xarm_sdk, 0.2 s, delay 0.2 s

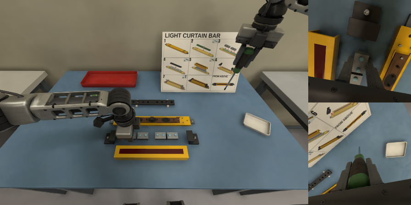R 526 -361 227, 0 0 -100, -48 -88 0, 29. L 342 83 16, 1 0 -100, 100 -5 1, 27. Base. Head -2 49. Camera 118 -3 471, 66 -3 -75, -4 -100 0
right.set_servo_cartesian([526.0, -361.2, 227.2, -179.9, 0.3, -28.9])
right.set_gripper_position(223)
left.set_servo_cartesian([341.9, 82.9, 15.8, 179.7, 0.0, 87.3])
left.set_gripper_position(210)
base.move(0.0, 0.0, 0.0)
head.move(-2.4, 48.7)

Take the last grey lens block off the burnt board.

right.set_servo_cartesian([526.0, -361.2, 227.4, -179.9, 0.3, -28.9])
right.set_gripper_position(149)
left.set_servo_cartesian([341.9, 82.9, 16.8, 179.7, 0.0, 87.3])
left.set_gripper_position(357)
base.move(-0.1, 0.0, 0.0)
